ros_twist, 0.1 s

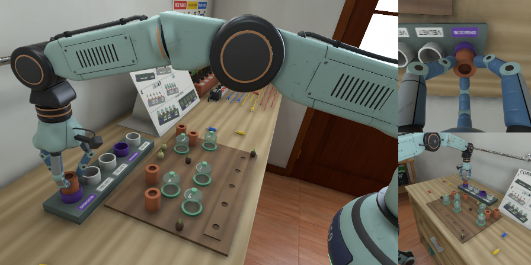R 674 143 92, 0 0 -100, 46 89 0, 31, tips 0 -23 147, 21 12 146, -21 12 147. Base. Camera 279 454 481, 26 -83 -49, -93 -35 11

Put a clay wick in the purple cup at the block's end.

twist: {linear: {x: -0.002, y: -0.001, z: -0.052}, angular: {x: 0.00, y: 0.00, z: 0.00}}
gripper: {position: 0.016}
thumb: {thumb_x: 0.000, thumb_y: 0.000, thumb_z: 0.000}
index: {index_x: 0.000, index_y: 0.000, index_z: 0.000}
middle: {middle_x: 0.000, middle_y: 0.000, middle_z: 0.000}
cmd_vel: {linear: {x: 0.000, y: 0.000}, angular: {z: 0.00}}
